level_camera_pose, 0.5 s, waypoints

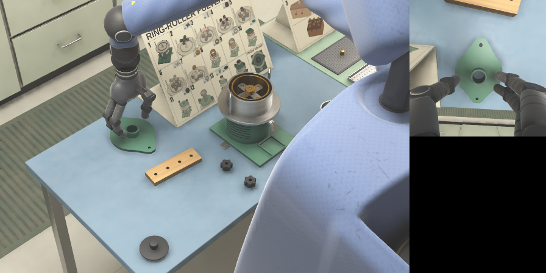R -192 1300 1341, 1 100 0, -73 0 -69, 72, tips 0 -48 177, 15 46 178, -15 47 178. Base. Camera 1360, 1 71 70, 100 -1 0
R452825585501600500427500431072t500500500i500500500m500500500 B500500500

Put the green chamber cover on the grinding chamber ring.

R452825585500600500427500432073
